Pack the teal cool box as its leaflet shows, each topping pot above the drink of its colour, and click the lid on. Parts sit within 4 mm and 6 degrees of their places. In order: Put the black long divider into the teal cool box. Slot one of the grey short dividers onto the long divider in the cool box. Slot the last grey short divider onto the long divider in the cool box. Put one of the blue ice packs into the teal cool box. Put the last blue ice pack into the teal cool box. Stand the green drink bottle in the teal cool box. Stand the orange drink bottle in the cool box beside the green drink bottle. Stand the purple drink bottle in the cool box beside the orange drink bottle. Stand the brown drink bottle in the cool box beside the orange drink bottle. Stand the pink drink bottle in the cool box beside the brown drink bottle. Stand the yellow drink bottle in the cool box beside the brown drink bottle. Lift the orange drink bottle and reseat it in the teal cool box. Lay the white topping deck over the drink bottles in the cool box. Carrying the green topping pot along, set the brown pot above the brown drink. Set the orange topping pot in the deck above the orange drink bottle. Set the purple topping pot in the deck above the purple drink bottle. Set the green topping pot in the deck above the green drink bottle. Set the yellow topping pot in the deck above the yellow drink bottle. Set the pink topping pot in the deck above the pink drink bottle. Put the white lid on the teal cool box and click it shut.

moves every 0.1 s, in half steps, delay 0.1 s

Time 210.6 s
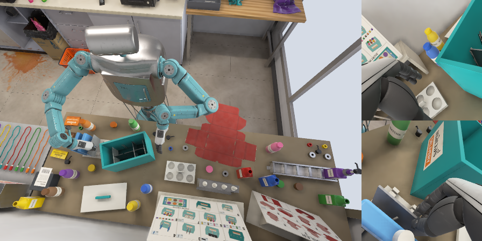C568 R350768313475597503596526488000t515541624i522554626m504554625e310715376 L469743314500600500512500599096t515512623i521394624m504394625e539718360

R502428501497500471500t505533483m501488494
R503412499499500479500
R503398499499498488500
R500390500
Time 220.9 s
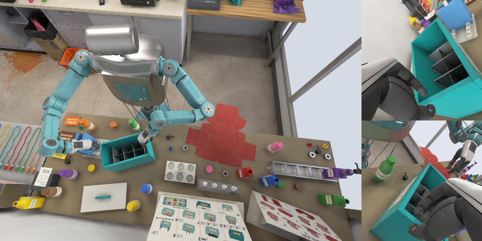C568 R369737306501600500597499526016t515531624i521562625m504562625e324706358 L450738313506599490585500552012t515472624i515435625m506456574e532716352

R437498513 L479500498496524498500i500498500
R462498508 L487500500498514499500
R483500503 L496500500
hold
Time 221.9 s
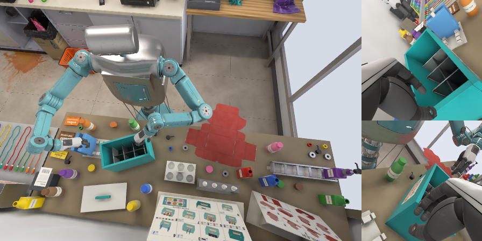C568 R357737308501600501597499526016t515531624i521562625m504562625e317705363 L446738313505599488592500539016t515475625i515431625m506456574e529716349

B508492473
B512489458
B515486447
B517483438
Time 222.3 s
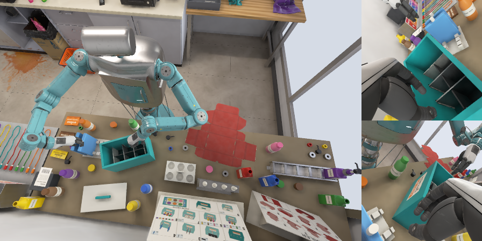C568 R345737311501600501598499518016t515531624i521562625m504562625e309705369 L434738309504599487595500532016t515475625i515431625m506456574e520716339

B518481432
B519480428
B519480428
B519481432
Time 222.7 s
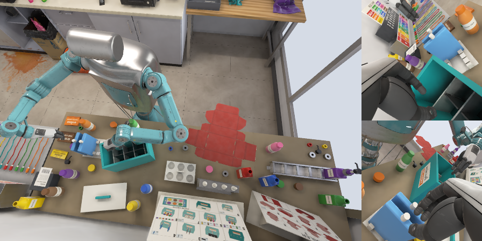C568 R315737324501600501600499498016t515531624i521562625m504562625e291705388 L401738304502599487599500512016t515475625i515431625m506456574e491716316

B517483438
B514486447
B511489458
B508492471
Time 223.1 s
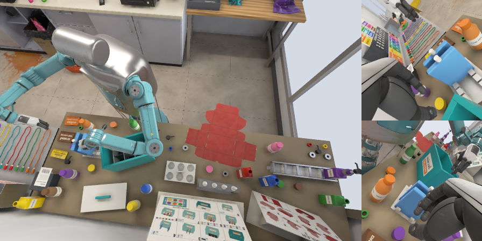C568 R288737341501600500598499479016t515531624i521562625m504562625e278705408 L369738305499599487600500493016t515475625i515431625m506456574e460716299

B504496485
hold
hold
hold
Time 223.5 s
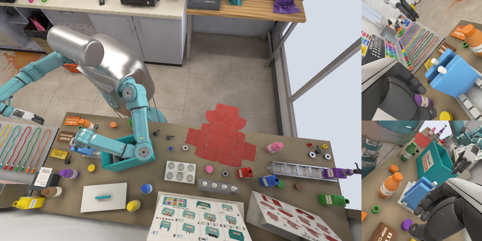C568 R281737347501600500596499473016t515531624i521562625m504562625e275705415 L360738307498599487599500487016t515475625i515431625m506456574e450716296

hold
L497500501500502500500
L494500504500508500500
L487502507497516501500
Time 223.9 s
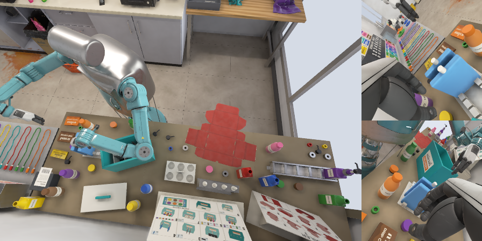C568 R282737347501600500596499474016t515531624i521562625m504562625e275705415 L360738306498599487599500487016t515475625i515431625m506456574e450716296

L479504510497526501500
L474504512496532500500
L473504513495534502500
L472504515496536503500
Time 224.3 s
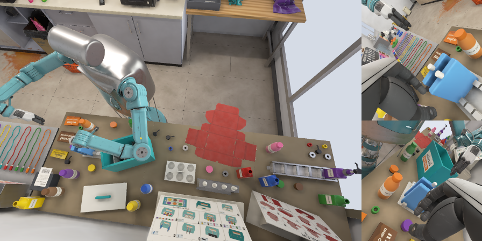C568 R282737347501600500596499474016t515531624i521562625m504562625e275705415 L356738308496599485596500470016t515475625i515431625m506456574e446716295

L473504513496536503500
L473504513496536503500
L473504513496536503500
L473504513496536503500
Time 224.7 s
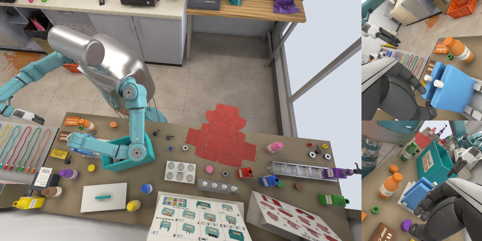C568 R282737347501600500596499474016t515531624i521562625m504562625e275705415 L351739311491598484586500450016t515475625i515431625m506456574e440717295

L473504513496536503500
L470504514496536503500
L471504512496536503500
L473506513498536504500
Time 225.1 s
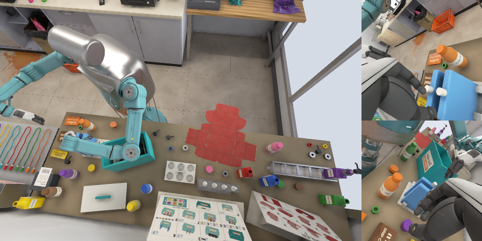C568 R282737347501600500596499474016t515531624i521562625m504562625e275705415 L344740314484598485568500427016t515475625i515431625m506456574e432717296

L473506513497536505500
L473504513497536505500
L471504512498536504500
L471504512498536504500
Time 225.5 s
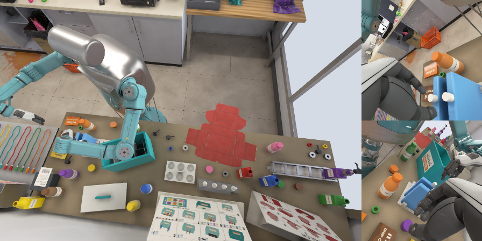C568 R282737347501600500596499474016t515531624i521562625m504562625e275705415 L339741317478597488549500413016t515475625i515431625m506456574e424717297

L474506512497536505500
L475506510497536505500
L478510509498536504500
L480514508500536504500
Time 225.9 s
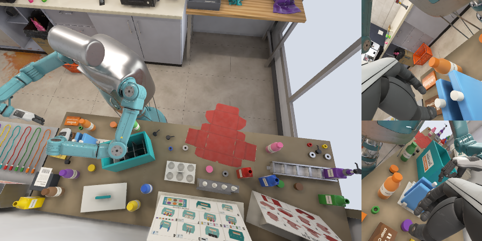C568 R282737347501600500596499474016t515531624i521562625m504562625e275705415 L333742320472596494521500402016t515475625i515431625m506456574e415715299

L486518506500536504500
L492520503500534504500
L497518501498526504500
L498514499499518502500
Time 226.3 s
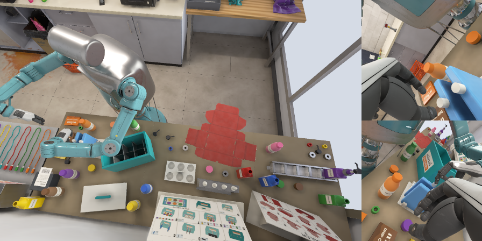C568 R282737347501600500596499474016t515531624i521562625m504562625e275705415 L329746321469595502496501400016t515475625i515431625m506456574e407715302

L500508500
hold
L500500500500500500500
hold
